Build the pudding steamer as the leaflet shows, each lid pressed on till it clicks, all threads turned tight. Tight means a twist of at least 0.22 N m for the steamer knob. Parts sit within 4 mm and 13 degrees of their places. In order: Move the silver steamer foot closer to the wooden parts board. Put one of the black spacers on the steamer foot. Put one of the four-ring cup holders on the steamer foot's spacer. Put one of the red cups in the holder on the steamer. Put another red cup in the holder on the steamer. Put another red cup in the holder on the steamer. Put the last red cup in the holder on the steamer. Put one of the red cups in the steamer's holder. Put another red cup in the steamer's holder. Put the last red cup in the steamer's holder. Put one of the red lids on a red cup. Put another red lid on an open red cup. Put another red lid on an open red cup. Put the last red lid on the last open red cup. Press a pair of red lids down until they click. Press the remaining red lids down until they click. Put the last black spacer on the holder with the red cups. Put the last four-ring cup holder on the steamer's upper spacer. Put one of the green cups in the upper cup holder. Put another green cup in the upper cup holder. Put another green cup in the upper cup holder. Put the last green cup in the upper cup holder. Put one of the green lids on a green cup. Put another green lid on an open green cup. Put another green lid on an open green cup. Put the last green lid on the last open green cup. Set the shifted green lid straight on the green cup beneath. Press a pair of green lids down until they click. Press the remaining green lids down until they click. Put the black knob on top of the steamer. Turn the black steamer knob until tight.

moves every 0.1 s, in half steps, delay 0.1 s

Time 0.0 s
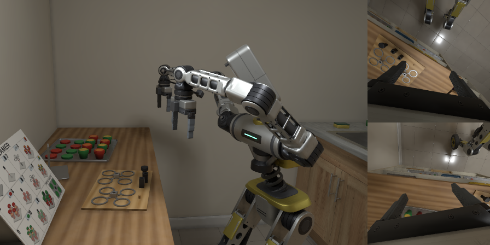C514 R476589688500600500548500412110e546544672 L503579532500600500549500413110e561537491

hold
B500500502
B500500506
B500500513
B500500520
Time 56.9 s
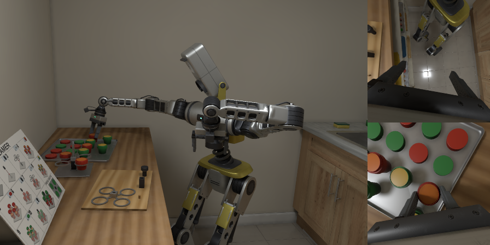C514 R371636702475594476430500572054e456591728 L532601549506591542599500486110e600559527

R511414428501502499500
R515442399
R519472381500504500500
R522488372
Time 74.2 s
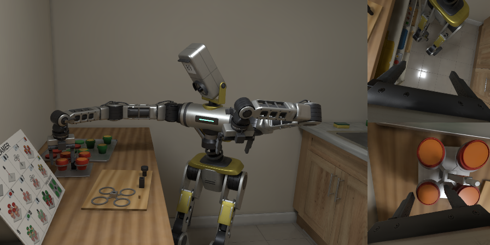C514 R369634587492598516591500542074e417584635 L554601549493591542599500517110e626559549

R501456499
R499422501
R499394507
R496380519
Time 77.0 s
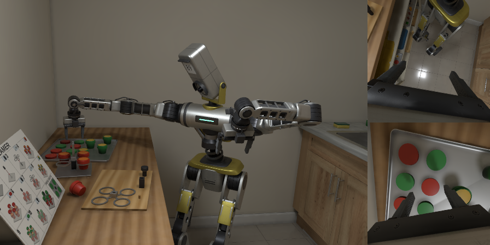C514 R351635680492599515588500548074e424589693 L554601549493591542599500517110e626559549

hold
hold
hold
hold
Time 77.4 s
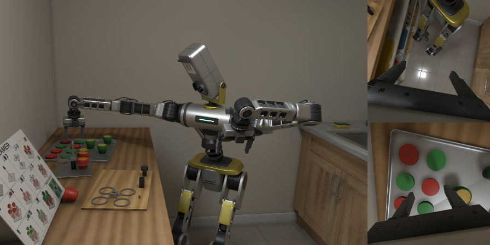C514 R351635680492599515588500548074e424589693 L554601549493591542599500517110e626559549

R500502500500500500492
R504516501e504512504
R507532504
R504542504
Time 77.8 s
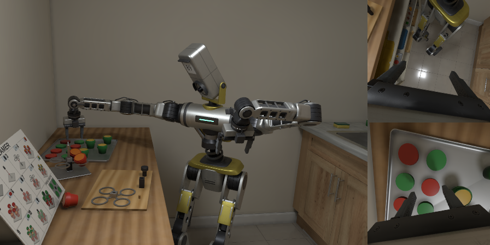C514 R351636680492598515588500548066e424590693 L554601549493591542599500517110e626559549

R503546503
R500544500
R500536500
R500518500
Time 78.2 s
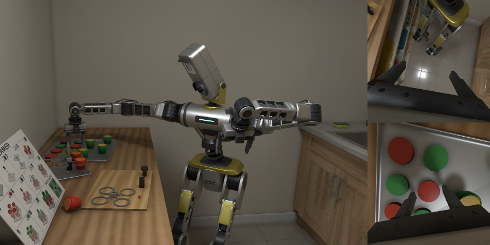C514 R352645681492598515588500548066e425591695 L554601549493591542599500517110e626559549

hold
hold
hold
hold
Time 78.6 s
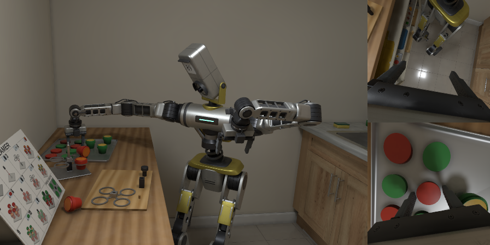C514 R352648681492599515588500548066e425591695 L554601549493591542599500517110e626559549

hold
hold
hold
hold
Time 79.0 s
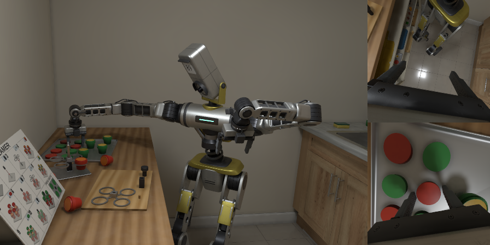C514 R352648681492599515588500548066e425591695 L554601549493591542599500517110e626559549

hold
hold
hold
hold
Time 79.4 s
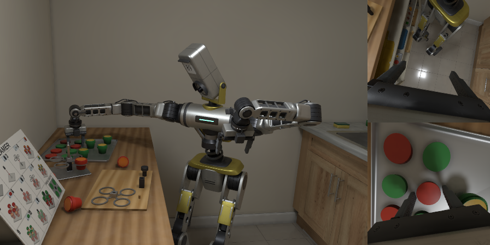C514 R352648681492599515588500548066e425591695 L554601549493591542599500517110e626559549

hold
hold
hold
hold
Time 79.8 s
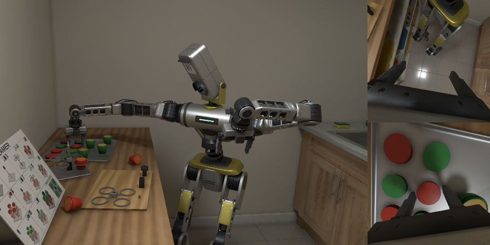C514 R352648681492599515588500548066e425591695 L554601549493591542599500517110e626559549

hold
R500502500500500500489
hold
R500500500
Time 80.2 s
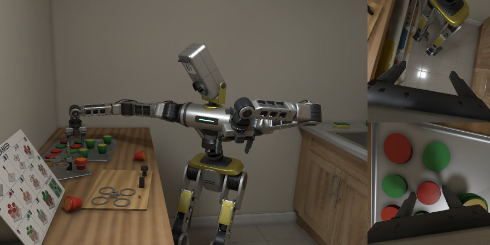C514 R352648681492599515588500548057e425591695 L554601549493591542599500517110e626559549

R500480497
R501454493500500500497
R507436463
R515432429
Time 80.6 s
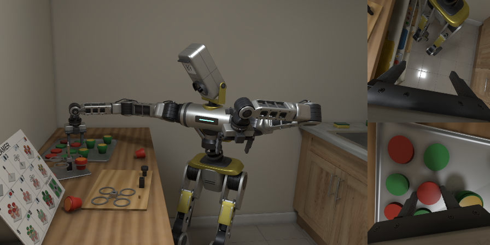C514 R352643680492599515588500548057e425591694 L554601549493591542599500517110e626559549

R518438402
R522448392501502499500
R523454388
R523454385500502500500
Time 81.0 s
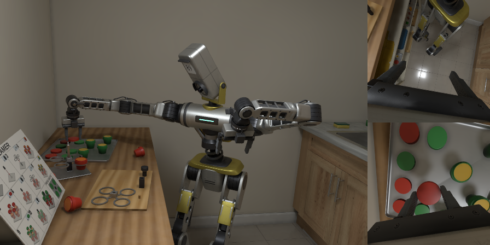C514 R356630661492598515588500547057e422587689 L554601549493591542599500517110e626559549

R523454385500502500500
R523456388500502500500e482466434
R523456388500502500500e484460427
R522454386e489460421
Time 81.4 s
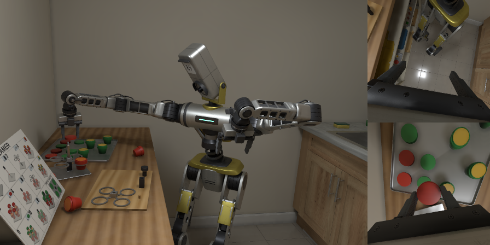C514 R361620637492598516589500546057e417581676 L554601549493591542599500517110e626559549

R523454385499502499500e493460411
R523454385
R523456388500502500500
R523460388
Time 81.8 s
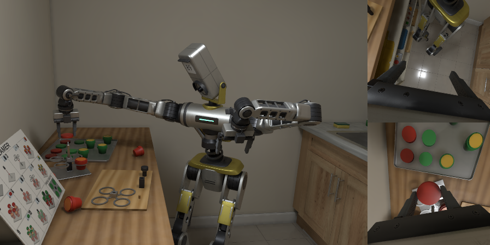C514 R365610613493599515590500544057e416572657 L554601549493591542599500517110e626559549

R523482385500502500500
R522510386
R517552412499502501500
R511586444
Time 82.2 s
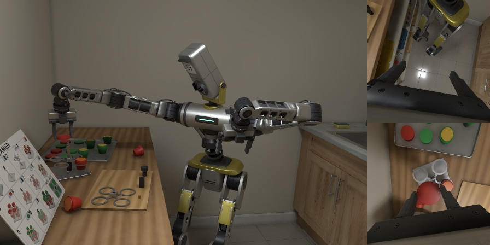C514 R370607588493598516590499543057e420568633 L554601549493591542599500517110e626559549

R505590474
R501570490500500500500
R499542499
R499520501
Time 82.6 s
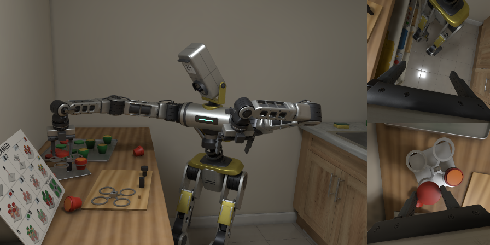C514 R372623580493598516590500543057e421576628 L554601549493591542599500517110e626559549

hold
R500502500
hold
hold
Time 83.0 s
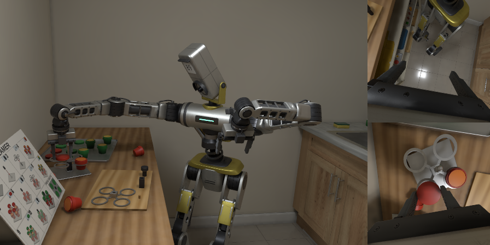C514 R372626581493598516590500543057e420577629 L554601549493591542599500517110e626559549

hold
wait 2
R500472500
R500444500
R500418500
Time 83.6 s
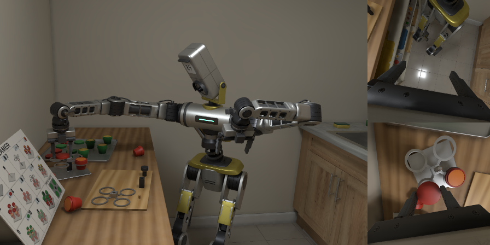C514 R372620581493598516590500543057e421574628 L554601549493591542599500517110e626559549

R502408504
R508400521500494500500
R515406542500488500500
R520444560500486500500
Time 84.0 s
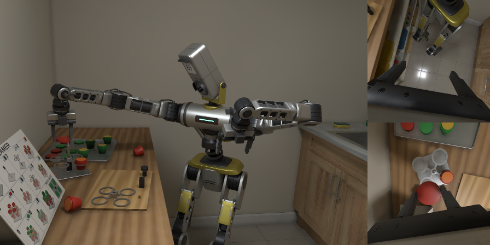C514 R373603583492598515589500545057e423568627 L554601549493591542599500517110e626559549

R525488567500484500500
R528512573501484499500
R532524585501480499500
R538534599500476497500
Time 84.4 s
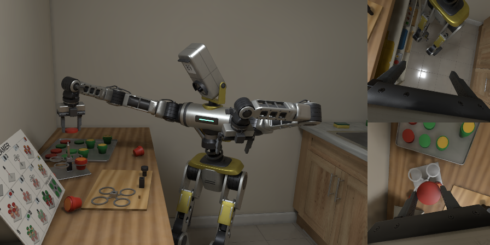C514 R379600600489598514582501557057e416569654 L554601549493591542599500517110e626559549

R540542609500474497500
R542544611499474499500
R541552608500474500500
R540560603501474499500
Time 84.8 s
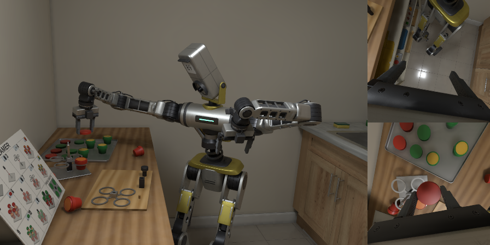C514 R387608621487598512571501570057e417578674 L554601549493591542599500517110e626559549

R535576591501478499500e544566596
R531592578501482499500
R522604556500486497500
R514610538501490499500
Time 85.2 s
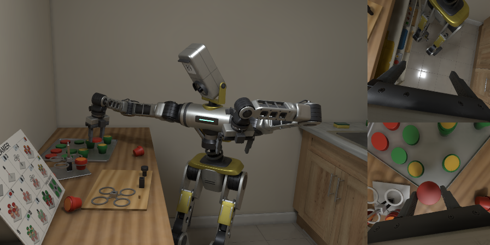C514 R394625639486598510560501580057e426592695 L554601549493591542599500517110e626559549

R509596520
R504572507
R501544501
R499528501
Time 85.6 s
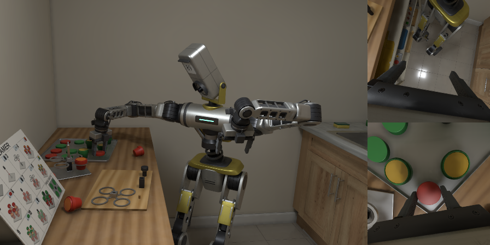C514 R396644642486598510557500582057e431595703 L554601549493591542599500517110e626559549

R499518501
R500516500
R501510499
hold
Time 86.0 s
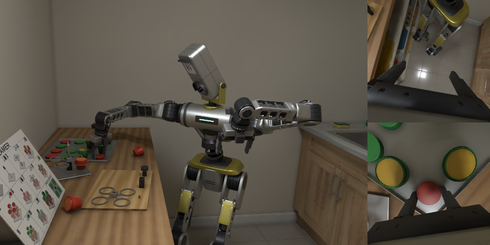C514 R395648642486598510557500582057e432595703 L554601549493591542599500517110e626559549

hold
R500502500500500500517
hold
hold
hold
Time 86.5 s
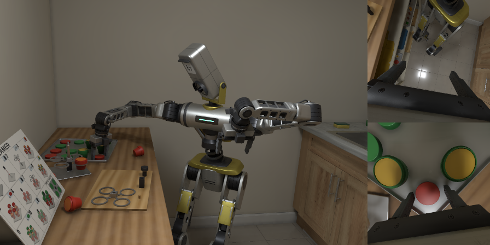C514 R395648642485598510557500582074e432595703 L554601549493591542599500517110e626559549

R500500500
R499480499
R499450499
R497416492497502500500
R494394480497506500500
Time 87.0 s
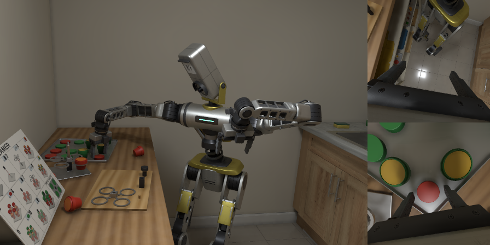C514 R395643642485598510557500582074e431594703 L554601549493591542599500517110e626559549

R487388461496512502500
R483394443493518504500
R476408423490524507500
R470424406486530509500
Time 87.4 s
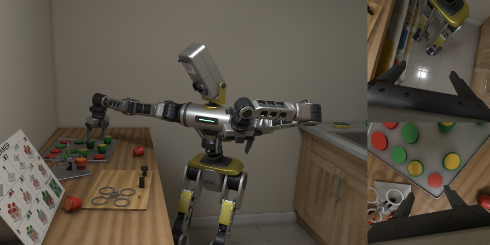C514 R393620635485599507564504577074e425590695 L554601549493591542599500517110e626559549

R467442392485534510500
R464458384483536512500e473450409
R462470379482538510500
R461474381482538510500
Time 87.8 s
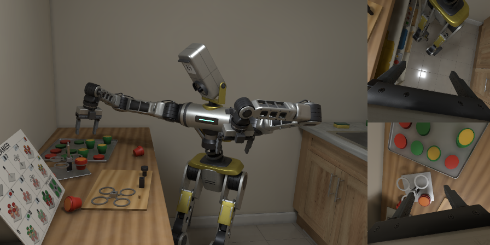C514 R386607613479598501579516559074e417580676 L554601549493591542599500517110e626559549

R462480379482538510500
R461480378481538512500
R461492378482538513500
R461508381482538513500
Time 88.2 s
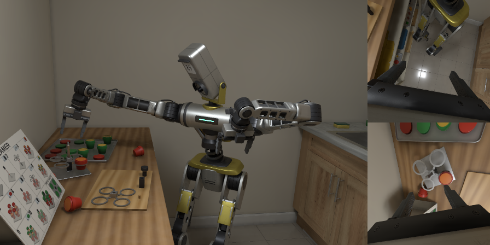C514 R378602587471596495591529531074e416572655 L554601549493591542599500517110e626559549

R463540394483534512500
R468572409485528510500e517516420
R475598438490520507500
R485610464493512504500
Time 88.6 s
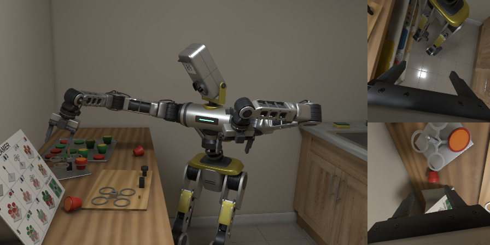C514 R371609564463593493593537504074e419571634 L554601549493591542599500517110e626559549

R491600486
R496576496499502501500
R497542500
R497520500
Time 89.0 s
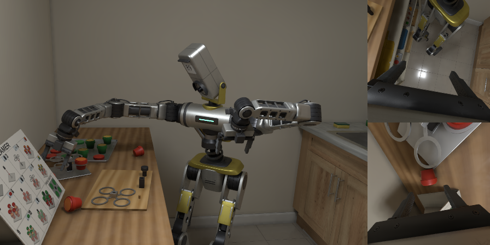C514 R369628559461592492592539498074e420579630 L554601549493591542599500517110e626559549

hold
R499502501
R500502500
hold
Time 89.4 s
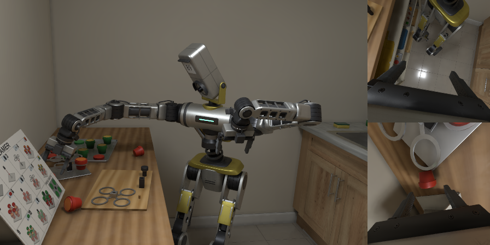C514 R368631559461592492592539498074e420580629 L554601549493591542599500517110e626559549

R500500500
hold
R500500500
R494512497500504500500
R486526495500510500500
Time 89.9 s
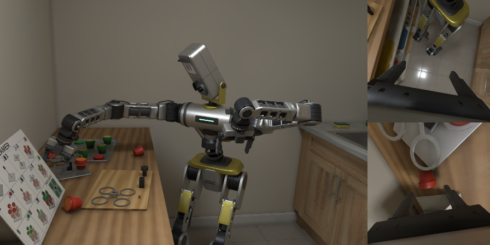C514 R368631559461592492592539497074e420581629 L554601549493591542599500517110e626559549

R481536493500510500500
R480540495
R483540498
R483536498
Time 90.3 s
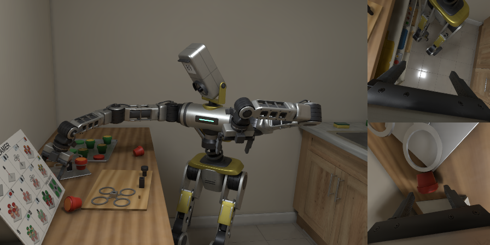C514 R364639558460592494592539493074e422584624 L554601549493591542599500517110e626559549

R490524499
R496510499
hold
hold
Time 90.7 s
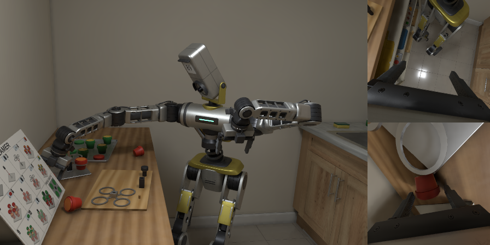C514 R363643558460592494592539493074e423587622 L554601549493591542599500517110e626559549

R500500500499500501478
hold
R500498500500500500500
hold
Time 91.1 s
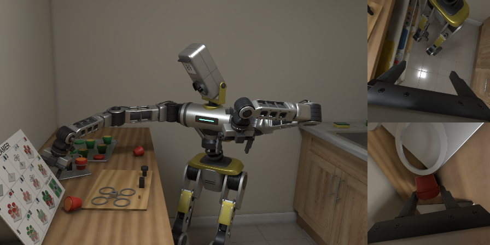C514 R363643558460591494591540493055e422587622 L554601549493591542599500517110e626559549

hold
R503486500500500500497
R507470501
R510460504
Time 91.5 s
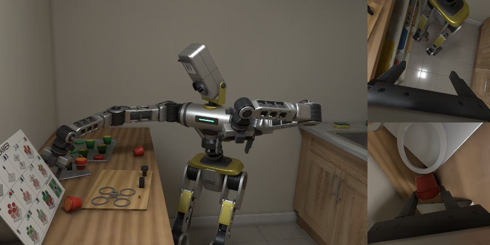C514 R363642558460591494592540493054e423586622 L554601549493591542599500517110e626559549

R513460504
R510452501500498500500
R508440500501494499500
R526436505505470491500
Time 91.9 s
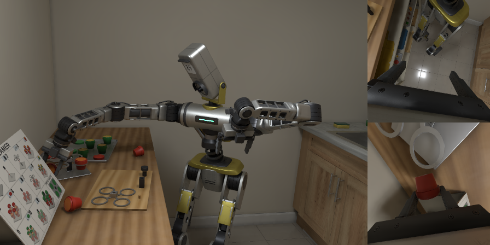C514 R365632558460591493592540494054e421582625 L554601549493591542599500517110e626559549

R550440511512440484500
R566464518518416478500
R574492520519406474500
R578512522519402474500
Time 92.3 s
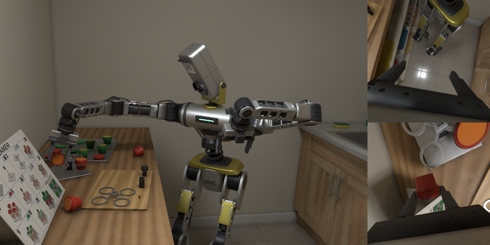C514 R378622561479597488585524548054e418577634 L554601549493591542599500517110e626559549

R579520524519402474500e495502517
R573540525518410475500
R564564522515420478500
R543574516511446486500
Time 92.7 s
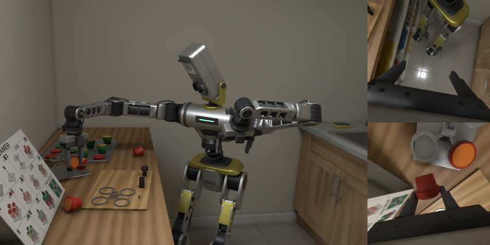C514 R392628566501600493545506589054e417578636 L554601549493591542599500517110e626559549

R517566508505474494500
R504544501
R501526501
R500516500
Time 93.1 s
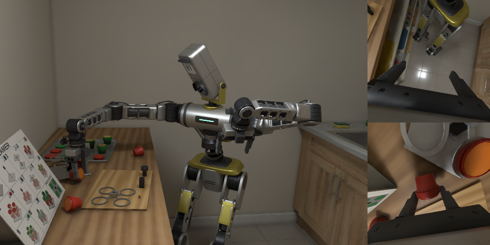C514 R396641567506600498528500596054e417584636 L554601549493591542599500517110e626559549

R500512500
R500508500
hold
hold
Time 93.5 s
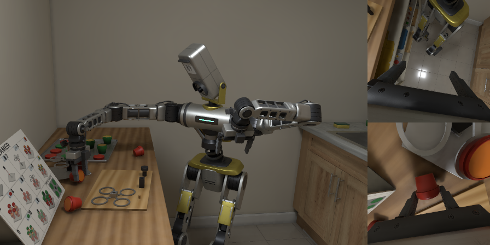C514 R396643567506600498528500596054e417585636 L554601549493591542599500517110e626559549

hold
R499500499501500499520
hold
hold
hold
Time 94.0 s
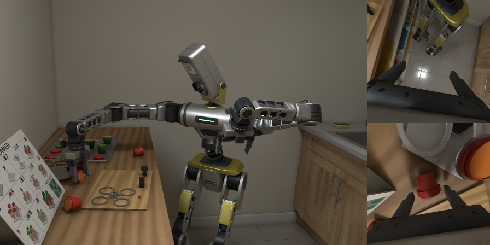C514 R396643567507600498528500596074e417585635 L554601549493591542599500517110e626559549

R501502501502500510500
R501504501509500531500
R500504503514500549500
R500502500516500556500
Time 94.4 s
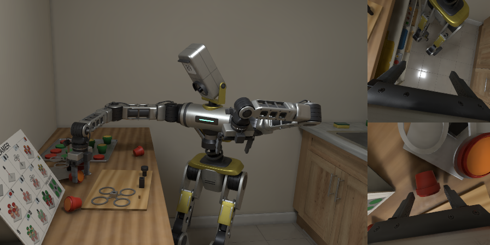C514 R396644567492600503528500596074e417584636 L554601549493591542599500517110e626559549

R497500500516500559500
R496500502517500560500
R496498502517500557500
R496498502517500557500
